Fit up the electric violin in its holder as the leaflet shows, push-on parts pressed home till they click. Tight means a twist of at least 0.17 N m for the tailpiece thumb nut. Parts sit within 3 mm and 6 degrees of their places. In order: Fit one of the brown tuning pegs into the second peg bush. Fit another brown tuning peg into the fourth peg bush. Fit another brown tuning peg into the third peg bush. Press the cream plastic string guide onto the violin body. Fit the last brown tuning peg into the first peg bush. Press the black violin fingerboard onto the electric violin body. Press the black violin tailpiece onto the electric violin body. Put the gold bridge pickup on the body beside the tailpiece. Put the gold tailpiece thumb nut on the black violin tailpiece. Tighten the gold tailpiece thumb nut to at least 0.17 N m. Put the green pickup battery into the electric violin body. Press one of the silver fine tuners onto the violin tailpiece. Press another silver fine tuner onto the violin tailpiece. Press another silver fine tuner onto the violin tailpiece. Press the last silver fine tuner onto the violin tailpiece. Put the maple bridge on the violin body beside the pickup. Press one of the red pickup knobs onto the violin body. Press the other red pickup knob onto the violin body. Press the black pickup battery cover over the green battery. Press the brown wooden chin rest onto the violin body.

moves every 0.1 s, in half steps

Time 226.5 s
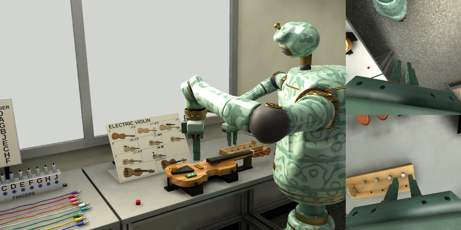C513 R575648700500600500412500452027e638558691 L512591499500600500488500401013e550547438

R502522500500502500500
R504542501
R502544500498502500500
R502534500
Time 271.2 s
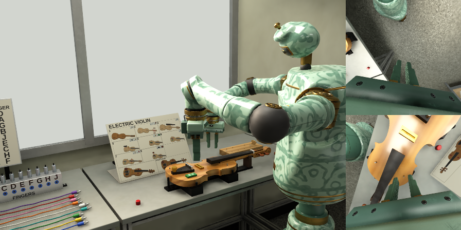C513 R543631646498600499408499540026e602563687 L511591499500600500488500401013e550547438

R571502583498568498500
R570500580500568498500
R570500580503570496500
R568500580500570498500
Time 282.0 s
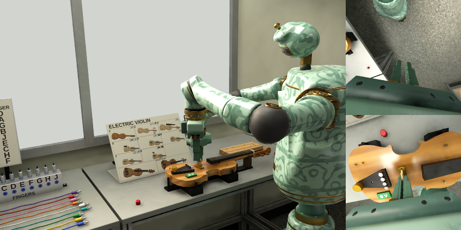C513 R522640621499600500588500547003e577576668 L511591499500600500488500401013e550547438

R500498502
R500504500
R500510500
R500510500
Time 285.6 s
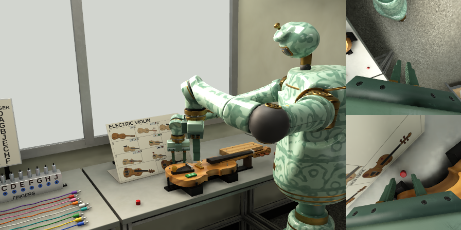C513 R499655646500600500600500498042e569582656 L511591499500600500488500401013e550547438

hold
hold
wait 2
R500514500502500500500
R500528500
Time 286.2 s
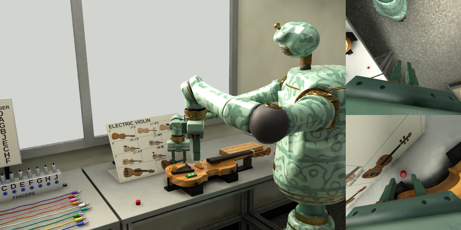C513 R499656646500600500600500498042e568583656 L511591499500600500488500401013e550547438

R500536500
R500534500
R502528500
R502518498
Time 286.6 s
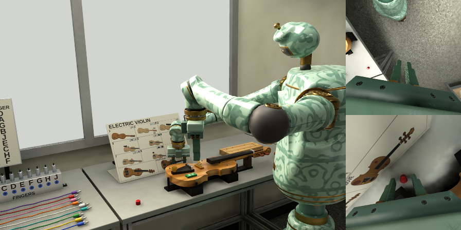C513 R499663647500600500600500498042e568586652 L511591499500600500488500401013e550547438

R502510498
hold
hold
R500498500500500502460
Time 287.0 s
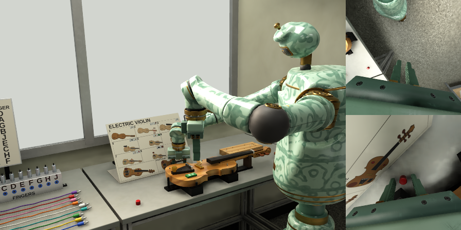C513 R499665646500600500600500498042e568587651 L511591499500600500488500401013e550547438

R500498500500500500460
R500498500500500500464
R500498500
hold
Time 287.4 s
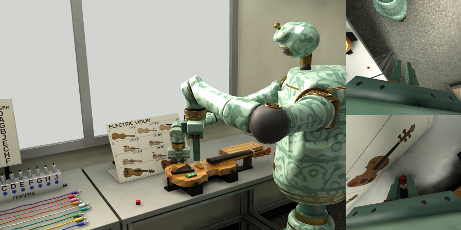C513 R499664646499600500600501498018e568587651 L511591498500600500488500401013e550547438

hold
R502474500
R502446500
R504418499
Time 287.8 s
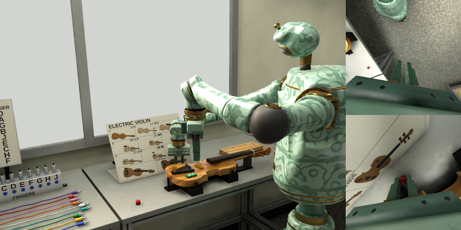C513 R499659646499600501600501498018e569584655 L511591499500600500488500401013e550547438

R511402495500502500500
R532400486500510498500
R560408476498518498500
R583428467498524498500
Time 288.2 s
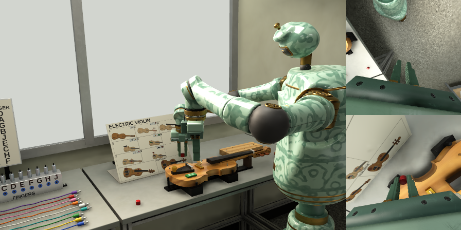C513 R503641644499600501600501493019e574575667 L511591498500600500488500401013e550547438

R598450461498528498500
R607470456498530498500
R611486457498530498500
R613498457499532496500
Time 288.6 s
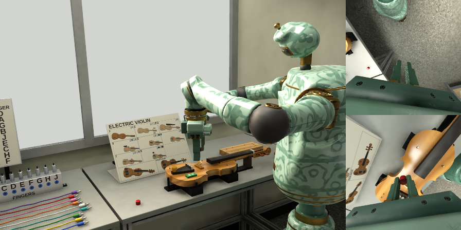C513 R527631635498600501595502470018e587574677 L511591498500600500488500401013e550547438

R613506457499530496500
R604514460498526498500
R594522463498522498500
R573530472498516498500
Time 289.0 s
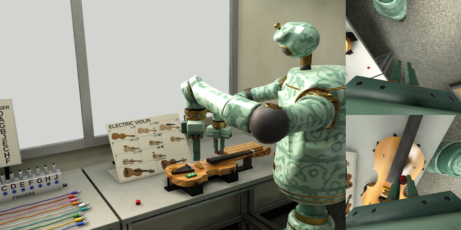C513 R547634628499600501589501453018e597578681 L511591499500600500488500401013e550547438

R551534481498510498500
R528530490
R511524495500502500500
R502516498
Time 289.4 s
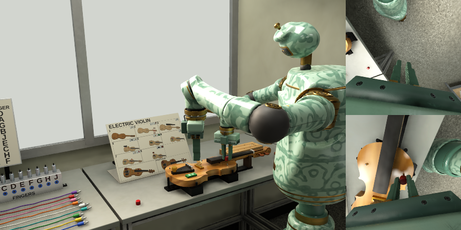C513 R556641624500600500585500448018e600581681 L511591499500600500488500401013e550547438

R500508500
hold
hold
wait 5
R502500500
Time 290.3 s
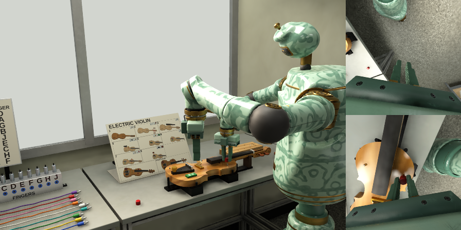C513 R556642624500600500585500448018e600582681 L511591499500600500488500401013e550547438

R502504498502502502500
R504504499
R502504500
R502504500
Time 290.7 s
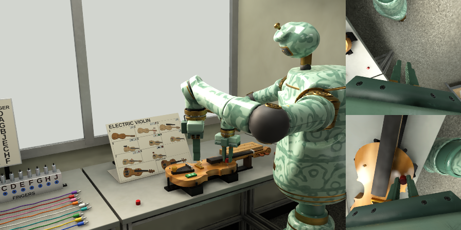C513 R556643624499600501585501447018e600582681 L511591499500600500488500401013e550547438

R502508500500502500500
R502510500
R500510500
R500510500
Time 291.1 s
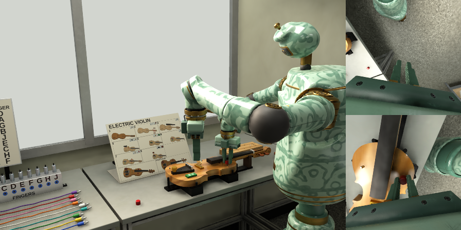C513 R556645624499600501584501446018e601583681 L511591499500600500488500401013e550547438

R502512500
R502512498
R502510498
R502510500
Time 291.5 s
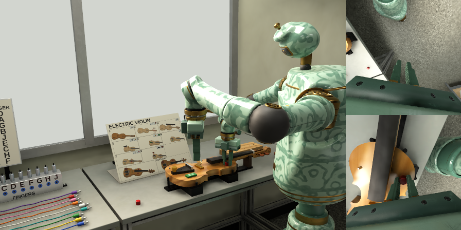C513 R556647624499600501584502446018e601584680 L512591498500600500488500401013e550547438

R502512500
R502514500
hold
R502510500500500500500
R502506500
R502504500
hold
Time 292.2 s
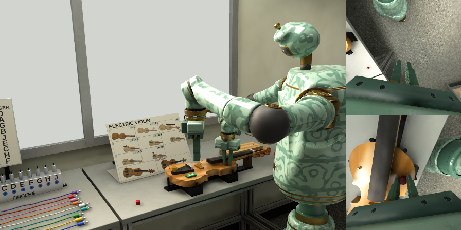C513 R556647624499600501584502446018e601585680 L511591498500600500488500401013e550547438

hold
R502498500
R502492500
R502490500
hold
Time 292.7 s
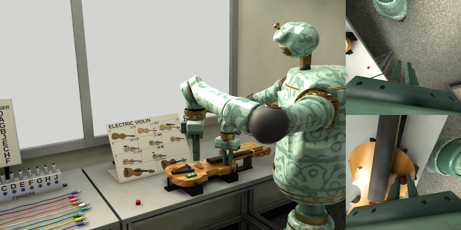C513 R556647624499600501584501446018e601584680 L511591499500600500488500401013e550547438

hold
hold
hold
R502498498
R502500498
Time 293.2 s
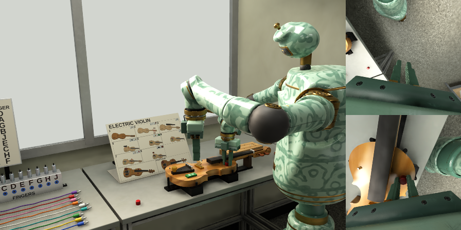C513 R556647624499600501584502446018e601585680 L511591499500600500488500401013e550547438

R502500500
R502498500500500500510
hold
hold
hold
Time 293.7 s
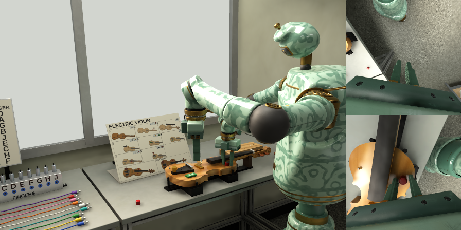C513 R556647624499600501584502446028e601584680 L512591499500600500488500401013e550547438

R500496500
R500478498
R498456498
R484438498
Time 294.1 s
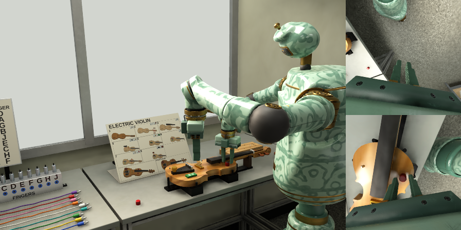C513 R556643624499600501584502446028e600583681 L511591499500600500488500401013e550547438

R468428496498498498500
R450416493
R437410491500498498500
R437416491500498498500
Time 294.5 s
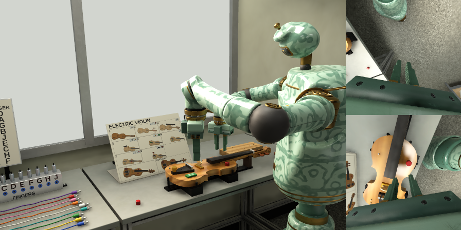C513 R546625623500600500585500447028e591576679 L511591499500600500488500401013e550547438

R445426492
R456440494500498500500
R466454495
R482476498
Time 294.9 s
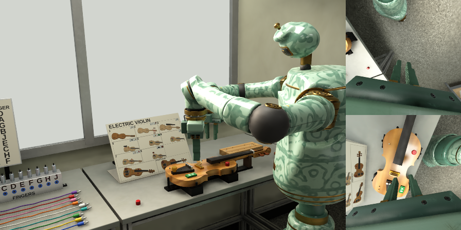C513 R537612621500600500586500448028e583569676 L511591499500600500488500401013e550547438

R494492499
hold
hold
R502500500
B502502500
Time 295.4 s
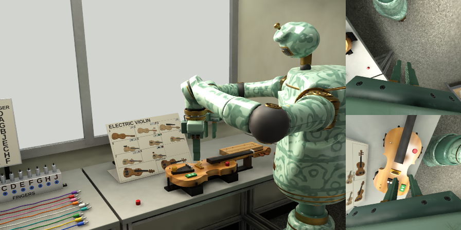C513 R536611621500600500586500448028e582568675 L511591499500600500488500401013e550547438

B506505500
B510509500
B514513500
B518516500
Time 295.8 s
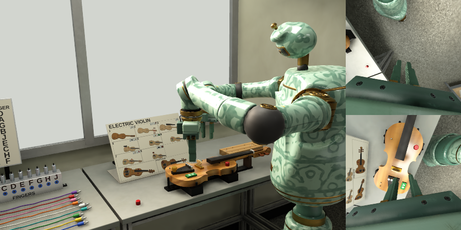C513 R531611618500600500586500448028e578568673 L507591496500600500488500401013e546547436

B521518500
B523520500
B526522500
B527523500
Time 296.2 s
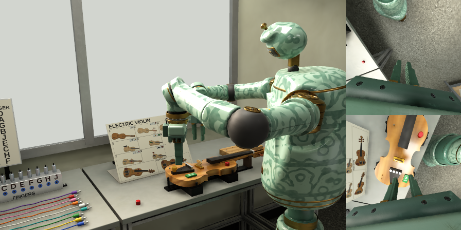C513 R520611612500600500586500448028e566568666 L496591490500600500488500401013e534547429

B526523500
B526523500
B525522500
B523520500
